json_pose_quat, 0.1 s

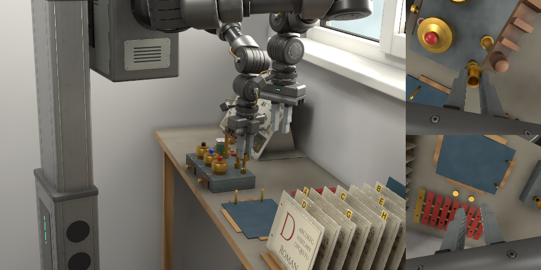R 400 -239 252, 0 0 -100, -37 93 0, 22. L 428 -28 106, 0 1 -100, 99 12 0, 18. Base. Camera -502 -1456 701, 46 84 -30, 88 -47 3
{"right": {"position": [0.400, -0.239, 0.252], "rotation": [0.001, -0.190, 0.982, -0.001], "gripper": 0.022}, "left": {"position": [0.428, -0.028, 0.106], "rotation": [0.003, -0.665, -0.747, -0.002], "gripper": 0.018}, "base": [0.000, 0.000, 0.000]}

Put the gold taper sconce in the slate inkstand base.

{"left": {"position": [0.428, -0.029, 0.104], "gripper": 0.010}}
